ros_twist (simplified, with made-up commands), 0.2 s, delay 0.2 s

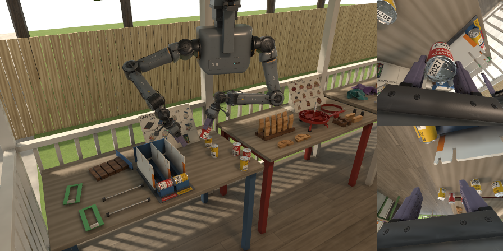R 346 -316 1070, 2 46 -89, -93 -31 -19, 74. L 174 -140 1062, 23 -44 -87, 81 -41 43, 53. Base. Camera 1746 -395 1872, -89 8 -44, 11 99 -4

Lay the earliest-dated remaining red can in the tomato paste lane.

right_twist: {linear: {x: -0.069, y: 0.056, z: 0.068}, angular: {x: 0.56, y: 0.01, z: -0.03}}
right_gripper: {position: 0.074}
left_twist: {linear: {x: 0.192, y: -0.113, z: 0.063}, angular: {x: -0.41, y: -0.21, z: -0.01}}
left_gripper: {position: 0.042}
cmd_vel: {linear: {x: 0.000, y: 0.000}, angular: {z: 0.00}}
